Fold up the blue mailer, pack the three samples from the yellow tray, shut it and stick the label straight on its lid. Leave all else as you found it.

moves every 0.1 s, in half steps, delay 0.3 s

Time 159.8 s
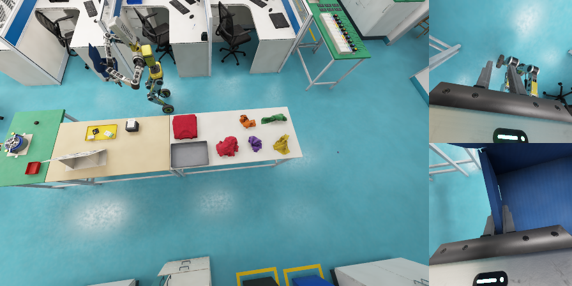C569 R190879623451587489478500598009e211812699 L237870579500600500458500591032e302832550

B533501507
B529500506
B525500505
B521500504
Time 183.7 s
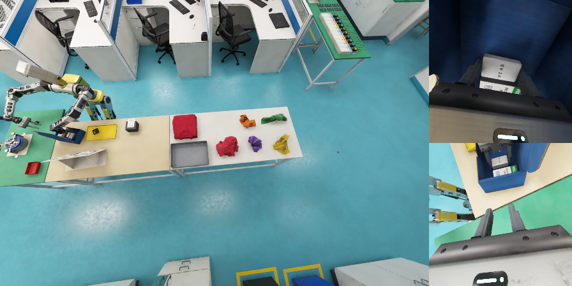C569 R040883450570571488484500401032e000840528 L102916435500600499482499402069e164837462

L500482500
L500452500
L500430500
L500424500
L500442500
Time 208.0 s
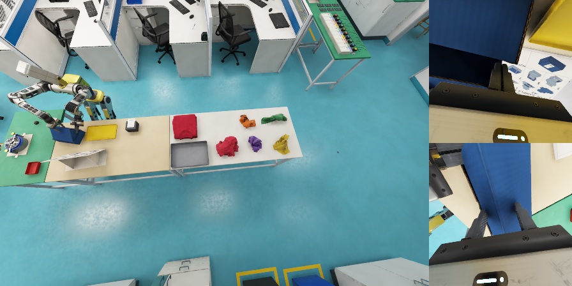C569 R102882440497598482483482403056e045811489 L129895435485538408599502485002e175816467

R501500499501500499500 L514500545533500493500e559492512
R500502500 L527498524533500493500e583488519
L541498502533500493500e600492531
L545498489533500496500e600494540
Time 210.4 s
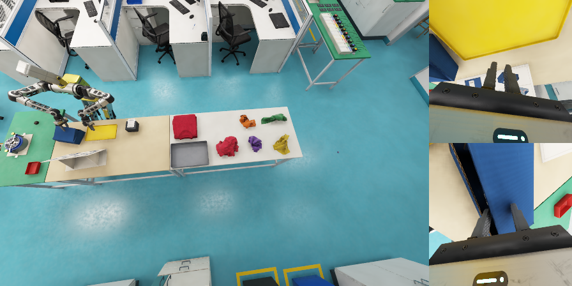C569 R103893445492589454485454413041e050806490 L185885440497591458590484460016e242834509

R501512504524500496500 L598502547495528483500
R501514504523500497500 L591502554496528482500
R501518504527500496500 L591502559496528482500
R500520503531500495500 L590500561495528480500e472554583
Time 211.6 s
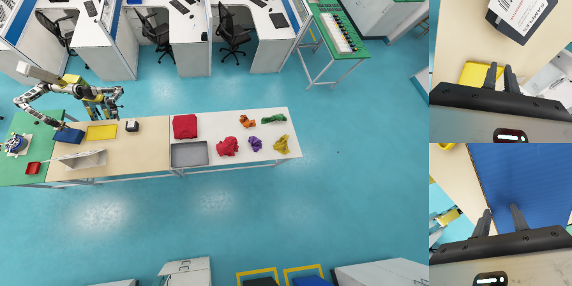C569 R103899448501600506484506401040e047822484 L250885473502584446531448420016e235872566

R500500500500500500500 L500500500500500500500
hold
hold
hold
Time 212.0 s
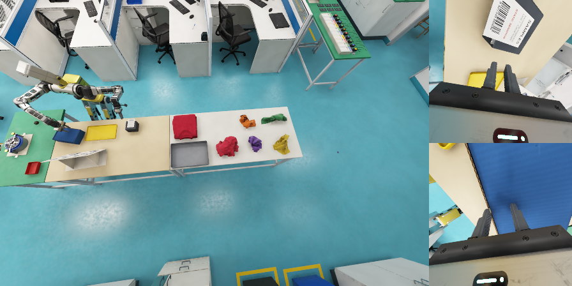C569 R103899448501600507484507402040e047822484 L254885475502584446526447419016e235872566

hold
R501504499 L532500513499510493500
R503500497501500499500 L566500528497518486500
R503464497 L579500532496522484500e496502507
R501428499 L573500529496520484500e499504499
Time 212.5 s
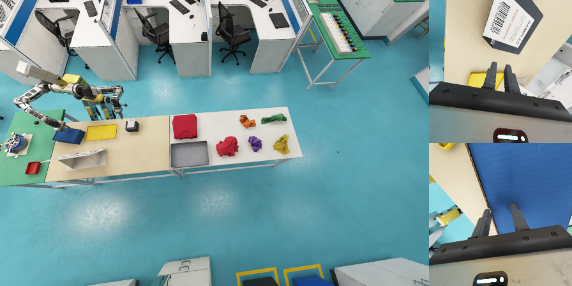C569 R103899448501600507484507402040e047822484 L255885475502584445524447419016e235872566

R500442500 L544500519497512489500
R499480501 L514500506
hold
hold
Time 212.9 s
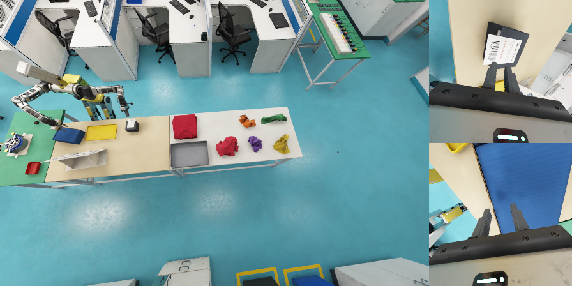C569 R103889447501600507484507402040e047818486 L271885482503582443505442418016e234872568

hold
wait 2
R501502499
hold
hold
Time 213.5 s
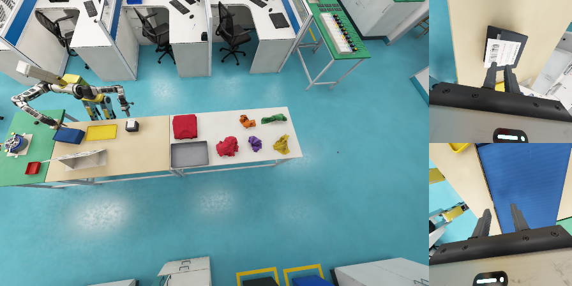C569 R103889447501600507484507402040e046818486 L271885482503582443505443418016e234872568

hold
L501530499500502500524
L501560496
L502570493e486524505
L502562490e487524498
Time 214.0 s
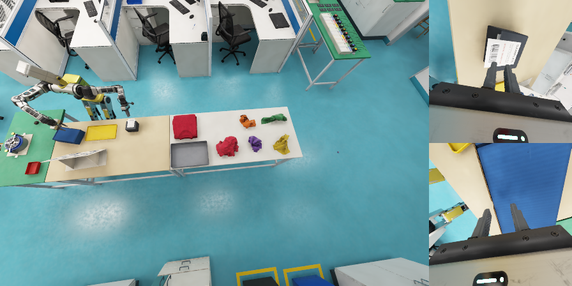C569 R103889447501600507484507402040e047818486 L271885482503582443505443418016e234872568

L502538484
L500510480
L499482482
L500464489
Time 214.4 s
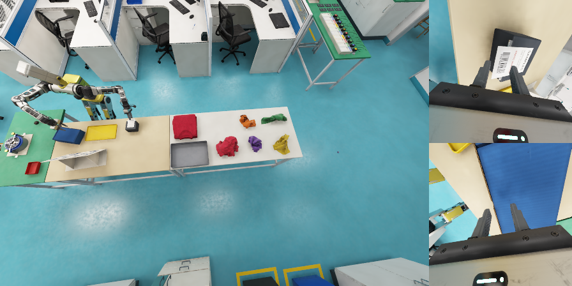C569 R103889447501600507484507402040e047818486 L272899480503582443504443418040e232876568

L500474494
L500492497
hold
hold
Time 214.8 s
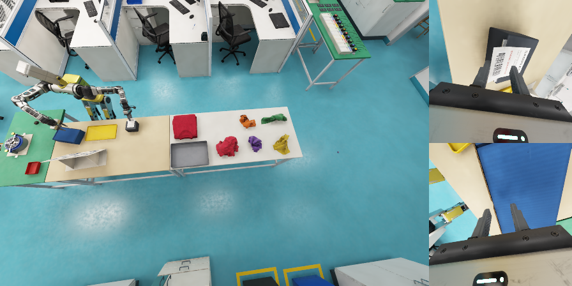C569 R103889447501600507484507402040e047818485 L272896477503582443504443418040e234874566

R493468473499500501460 L500500500500500500460
R485442445496500501500
R481446426494500500500
R480464416493500501500
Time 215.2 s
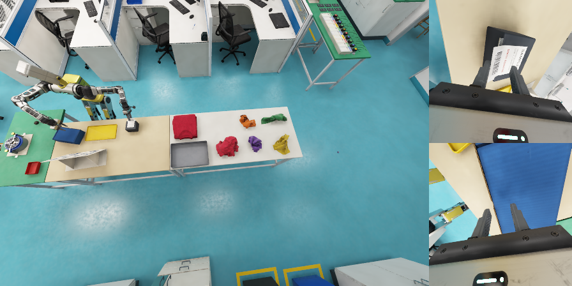C569 R103889447501600507484507402040e047817485 L272895477503582443504443418038e234874566

R479464415493500501500
R481458423494500503500 L501502496
R489472452496500501500 L501492496e503502494
R497492483 L501472496e507498490
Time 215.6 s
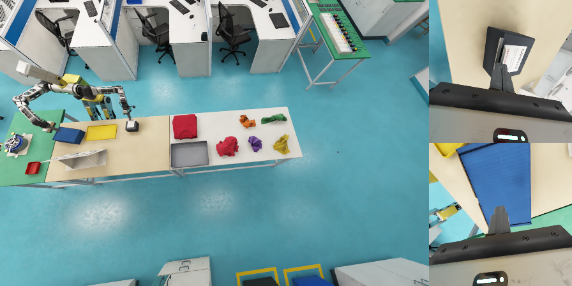C569 R099878432501600503484503401000e052817485 L272894477503582443504443418000e234874566

L501434496e514482486
L494408497e521470482
L468414490497500500500e516478485
L438434482496502501500e509490489
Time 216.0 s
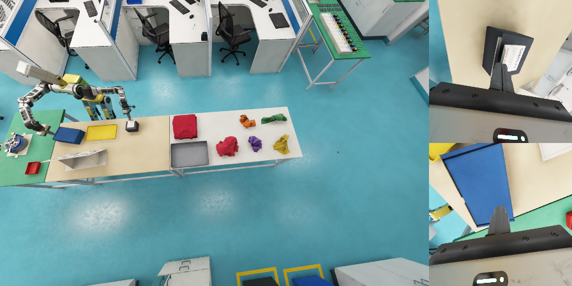C569 R096873422500600501484501401000e059820483 L272892477503582443504443418000e235873565

L414458475493504501500e501500496
L401478470493504501500e499506499
L397488466493504501500e500506494
L399490459492506500500e504500487
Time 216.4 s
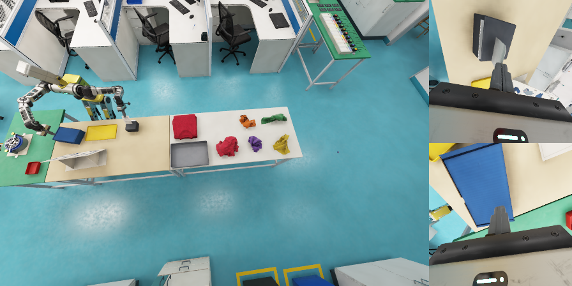C569 R096872422500600500484500401000e059819483 L262873474502581441504441419000e238869562

L410492442492506500500e515488469
R500500500 L423496424491506503500e523476452
L430498414491506503500e526470441
L432500413493504501500e526462432
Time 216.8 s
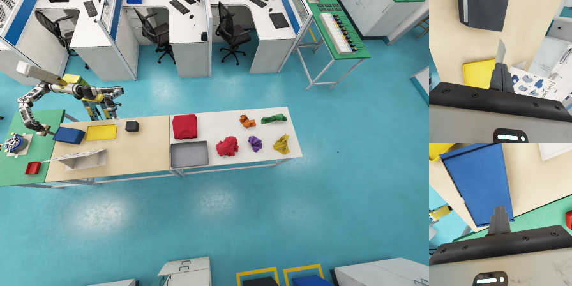C569 R096872422500600500484500401000e059819483 L243870467500578437501437422000e239869560

L426500418492504500500
L420500427492504500500
L410500439493504501500
L403500449
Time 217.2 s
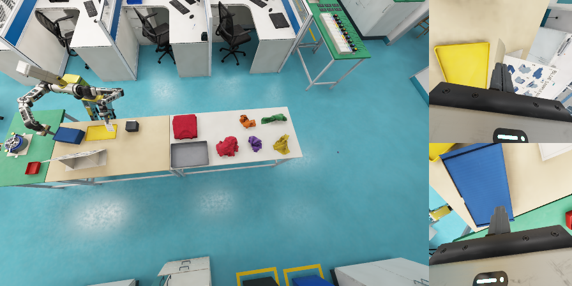C569 R096872422500600500484500401000e059819483 L226870449497574433499433426000e244863548

L402500456494502500500
L400500458494504500500
L399498456496504501500
L399500456496502501500
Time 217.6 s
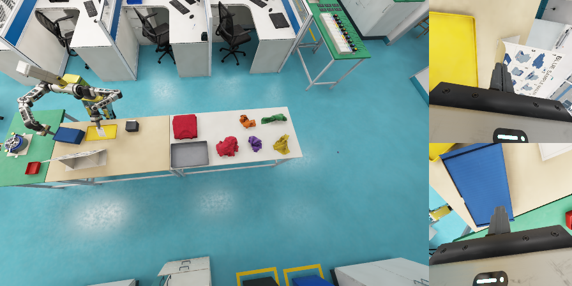C569 R096872422500600500484500401000e059819483 L207870436496571430498429429000e247851532

L400500458493502501500e460438405
L400500463493502501500e450440409
L397498483494502500500
L392500504496504501500
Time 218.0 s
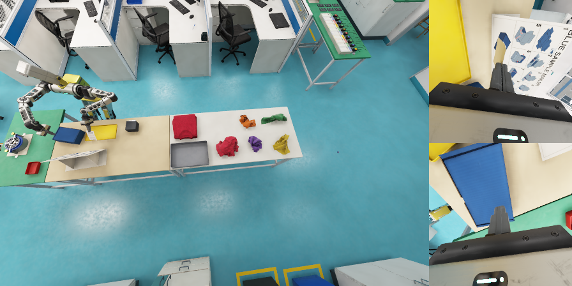C569 R096872422500600500484500401000e059819483 L184870426494568427496427432000e243837511

L394498517494504503500
L394498523493502501500e426466430
L392500524494502500500e416466431
L392500524494504500500e407474437
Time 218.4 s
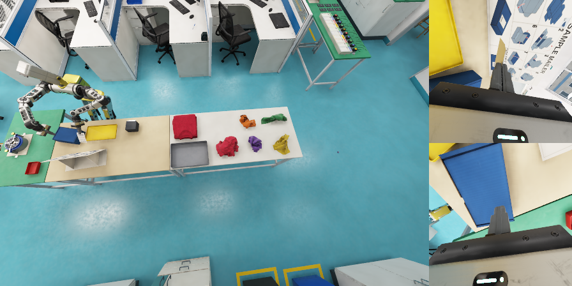C569 R096872422500600500484500401000e059819483 L161870422492565424495424435000e231826492

L395504524494504500500e402482442
L395506524493504501500e397488449
L396516525493504501500e393498456
L399524528492504500500e389506463
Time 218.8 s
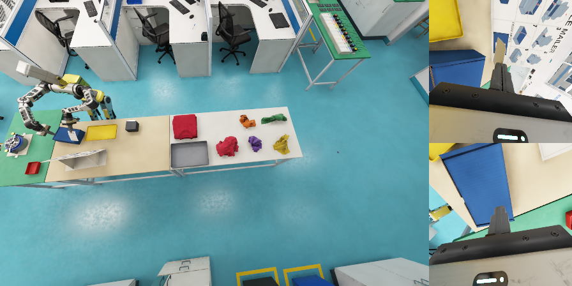C569 R096872422500600500484500401000e059819483 L135869428490561421494421440000e207819474

L401528530492504500500e387514470
L406526527490506501500e393516482
L442516518e434514492
L482506507
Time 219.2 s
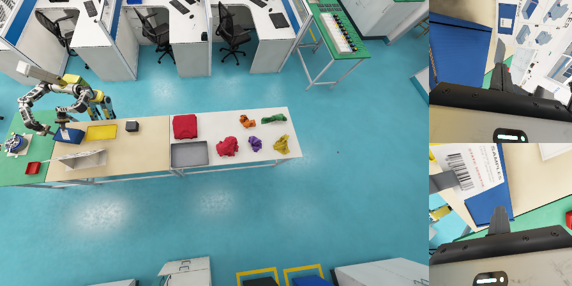C569 R096873422500600500484500401000e059819483 L115873433489557419493418444000e189819467

hold
hold
L500518500
R500506500 L499536504
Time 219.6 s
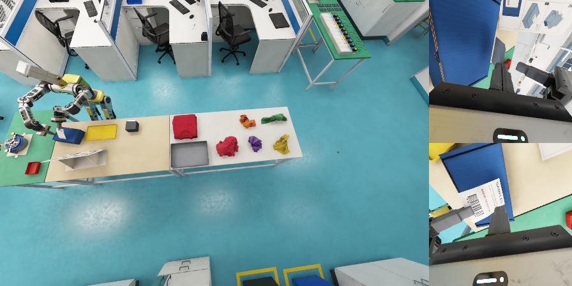C569 R097872422500600500484500401000e059819483 L102876437486553416492415448000e174821465

R507534502 L501544518
R511564503 L504546530
R513576504 L505546526
R514572506 L503540517
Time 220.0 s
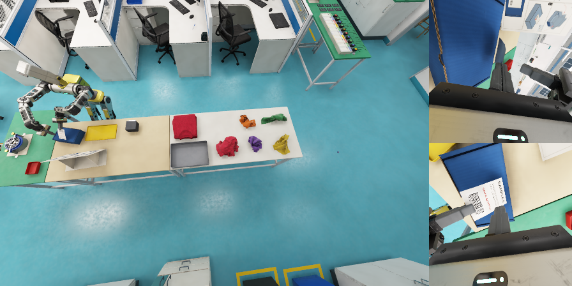C569 R097873422500600500484500401000e059819483 L102880437486553416492415447000e173824464

R508544503 L501524510
hold
R500500500
R500500500
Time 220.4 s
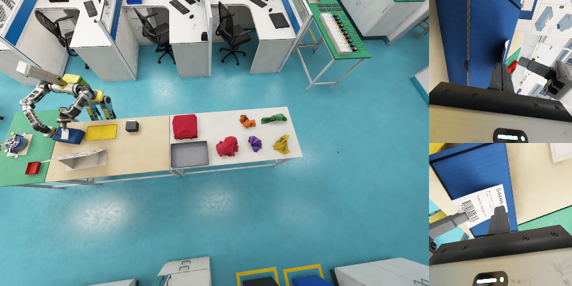C569 R099888423500600500484500401000e058826481 L102890442486553416492415448000e170830463

R500506500
R501530504
R501554507
R500550506e497516497
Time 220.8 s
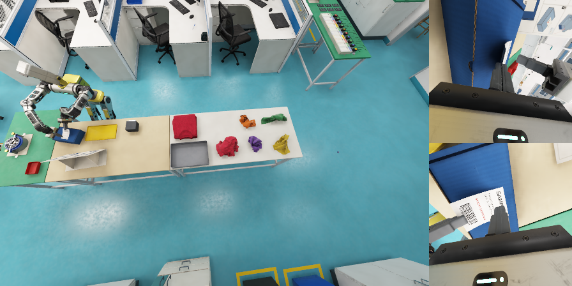C569 R100890423500600500484500401000e058827481 L102891443486553416492415448000e169830463

R499534501e503508497
R500516500e501506499
hold
hold
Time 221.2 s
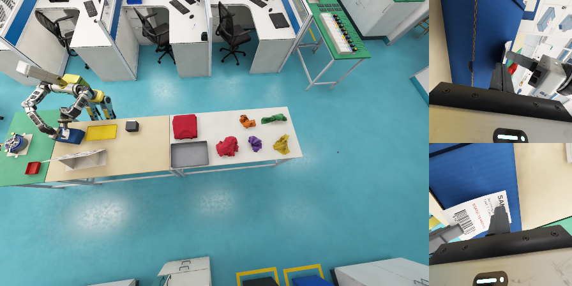C569 R100899424500600500484500401000e057830480 L102891443486553416492415447000e169830463

L501500501500500500510
hold
hold
hold
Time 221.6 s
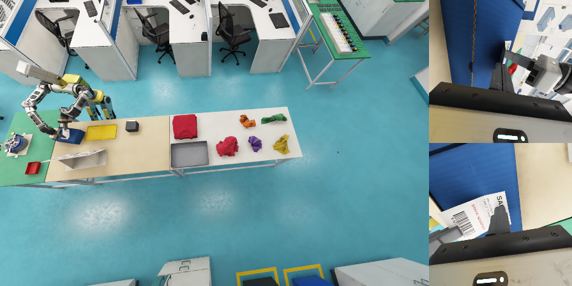C569 R100899424500600500484500401000e058830480 L102891443486553416492415448000e169830463

hold
L500500500
L500500500
L501494510
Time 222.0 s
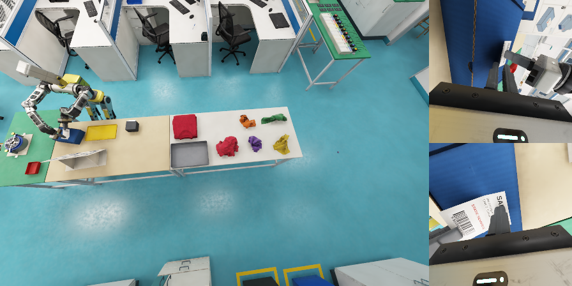C569 R100899424500600500484500401000e058830480 L102891443486553416492415448010e169830463

L504486521
L504482527
R501508501 L510482524501500499500
R503492514 L545474515511500497500
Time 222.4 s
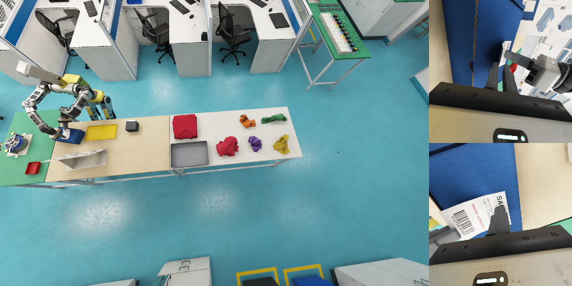C569 R100899424500600500484500401000e058830480 L103890445486553416492415448010e169829463

R505474528 L585468507523500497500
R508478540 L603466503527500496500e634460529
R508502545 L606472500526500495500
R504524530 L608478499524498496500
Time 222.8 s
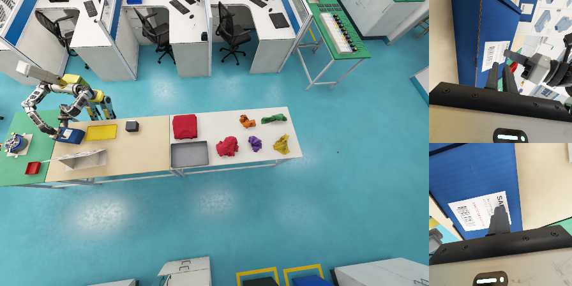C569 R100898426500600500484500401000e055827481 L110885449487558420490419443010e181825464

R501530510 L608482499524498496500
R501520501 L609482497523500495500
R500508503 L600484497521500496500
R503490514 L561492497513500499500e560510556
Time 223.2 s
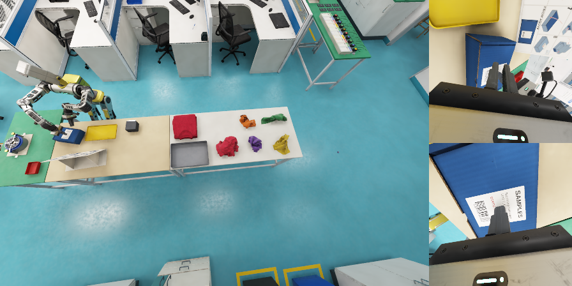C569 R101898433500600500484500401000e052825482 L131879449489571431489430430010e205821472

R504472530 L520496497504500499500
R504478541
R508504545
R505526528
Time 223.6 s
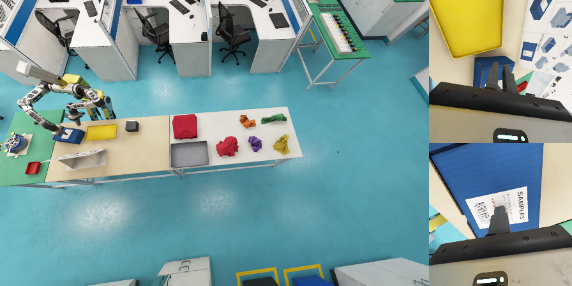C569 R102899434500600500484500401000e051825482 L150876449490581442487441420010e227824488

R501532510
R499522501
hold
hold
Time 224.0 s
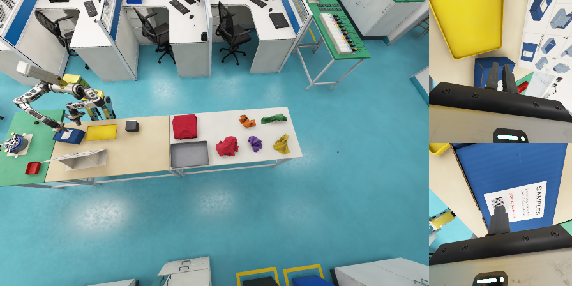C569 R103898442500600500484500401000e048822484 L150876449490581442487441420010e227823488

hold
hold
R494474503501500496540 L521496496500500500540
R484438504500500492540e470466518 L544492491
R467428507497500483540e437466530 L554488492
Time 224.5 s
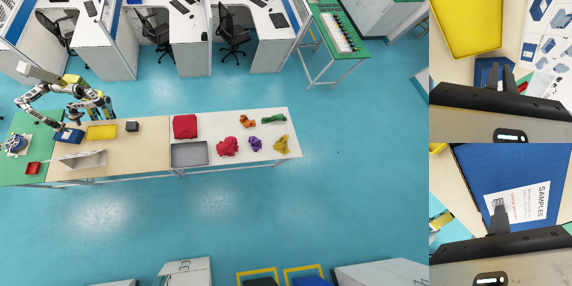C569 R103900442500600500484500401000e048823484 L150876449490581442487441420010e227823488

R452446514496500473540e406486541 L552488494
R442462512496500467540e395502550 L550490491
R440466513495500466540 L547490491
R442464515493500467532 L531494495
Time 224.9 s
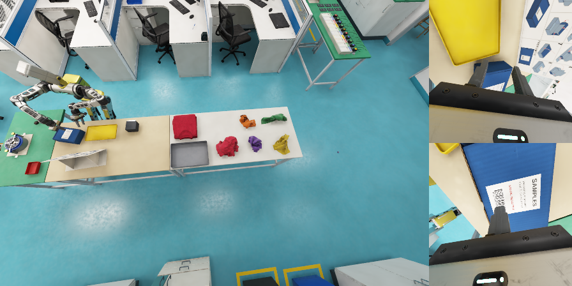C569 R099890444507600499484500401000e040818487 L158874448490581442487441420050e234827496

R442466515496500467500 L510498499
R440466513496500467500
R440466513496500467500
R442464515495498469500
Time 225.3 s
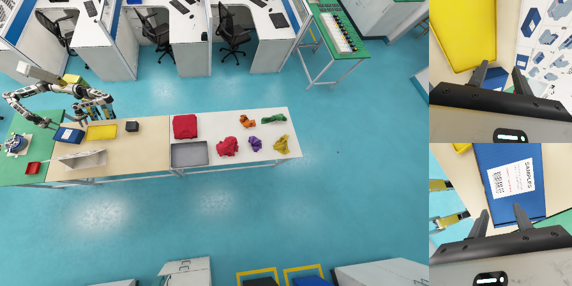C569 R086881447532595494484500401050e018820500 L168872446490581442487441420050e240832505

R446468513496498470500
R466480508499500482500
R489494503
R500500500500500500500
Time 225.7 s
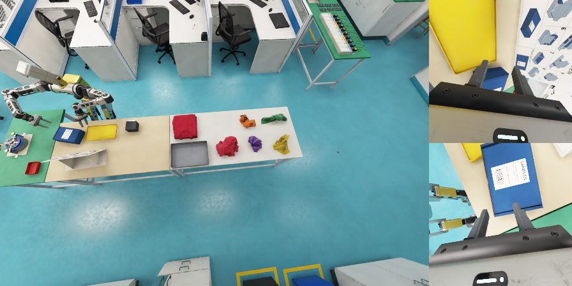C569 R071872450556582491484500401050e000829517 L168872446490581442487441420050e240832505

hold
hold
hold
hold
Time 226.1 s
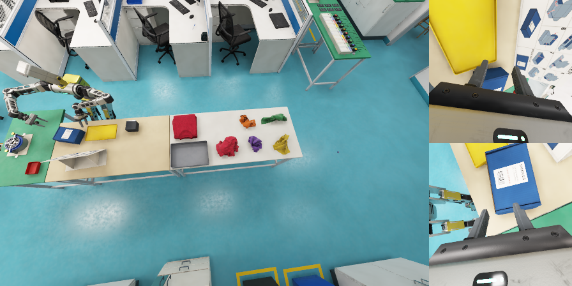C569 R069871451561579490484500401050e000830519 L168872446490581442487441420050e240832504

hold
hold
hold
hold
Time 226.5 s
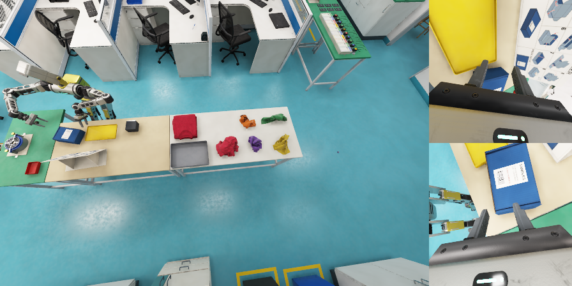C569 R069871451561579490484500401050e000830519 L168872446490581442487441420050e240832504

hold
hold
